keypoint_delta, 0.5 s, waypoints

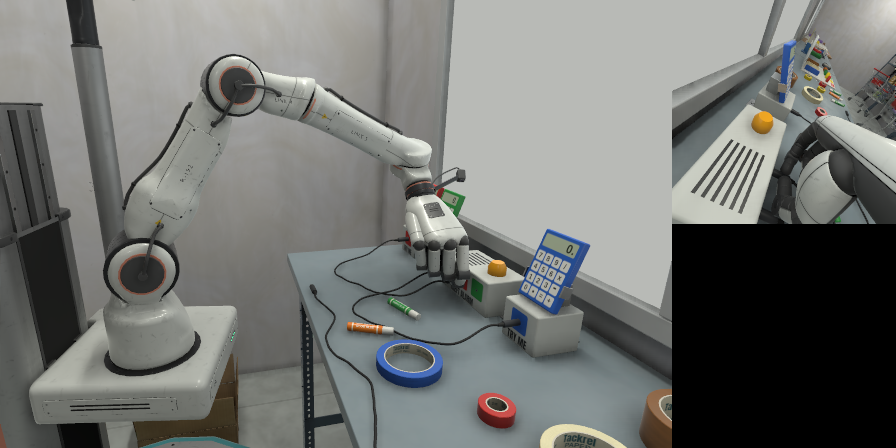R 241 364 809, 13 99 2, 15 0 -99, 0, tips 24 55 153, 27 79 156, 9 64 89, -14 61 80, -31 59 73. Base. Camera 401, 0 27 96, 100 0 0

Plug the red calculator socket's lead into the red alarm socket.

R512500504502499504500499494t504522487i504478486m500500500r500500500l501500500 B500500500
